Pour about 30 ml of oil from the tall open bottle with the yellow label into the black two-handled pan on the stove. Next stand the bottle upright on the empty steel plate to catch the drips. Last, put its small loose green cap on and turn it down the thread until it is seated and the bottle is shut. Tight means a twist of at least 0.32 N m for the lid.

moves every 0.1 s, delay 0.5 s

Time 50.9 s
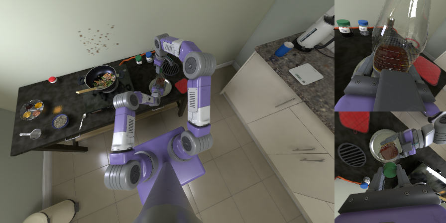C568 R486661396487599509441500420036e529581329 L487701401520525595598501479076e449624313

R501502500500547500500e482502498 L500500501
R500502500500547500500
R500502500500547500500
R500502499500547499500
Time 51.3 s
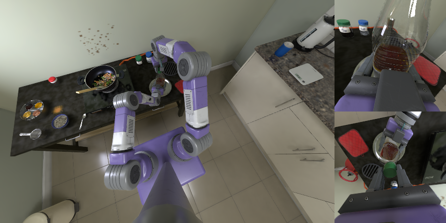C568 R486662396498599516401500487036e522578325 L487701401520525595598500479076e449624313

R500502499500547499500
R500502499500548500500
R500502499500547500500
R500502499499546499500
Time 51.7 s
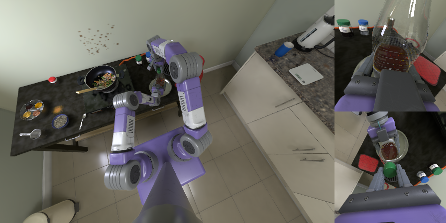C568 R486662396507599514412499548036e514579324 L487701401520525595598500479076e449624313

R499502499499542499500
R499502499500536499500
R499501499500525499500
R499501499499516499500
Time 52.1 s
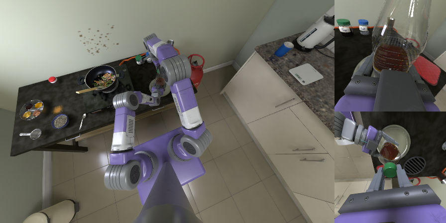C568 R486662396514599504474500597036e506584326 L487701401520526595598500479076e449624313

hold
R500501499500502500500
hold
R499501499
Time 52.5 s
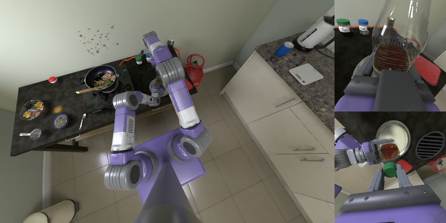C568 R486662396515599497519500598036e503590328 L487701401520526595598500479076e449624313

hold
hold
R499501499499502499500
R499501499499505499500
